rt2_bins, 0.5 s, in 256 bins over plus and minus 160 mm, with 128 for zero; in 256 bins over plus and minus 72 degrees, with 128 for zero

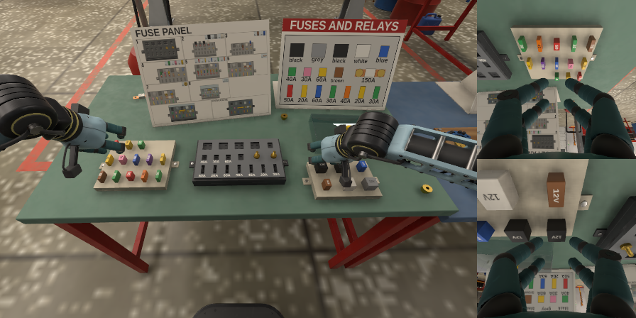R 515 -242 68, 50 1 -87, -2 100 0, 38, tips 19 -27 131, 19 27 131, -19 27 131, -19 -27 131. L 480 308 159, 50 0 -87, -1 100 0, 23, tips 19 20 131, 19 -19 131, -19 -19 131, -19 20 131. Base. Head 0 52. Camera 129 0 541, 62 0 -78, 0 -100 0

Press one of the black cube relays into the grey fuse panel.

0 128 128 121 128 128 128 168 128 128 128 128 128 128 128 128 128 128 128 128 128 128 128 128 128 128 201 128 128 128 128 128 128 128 128 128 128 128 128 128 128 128 128 128
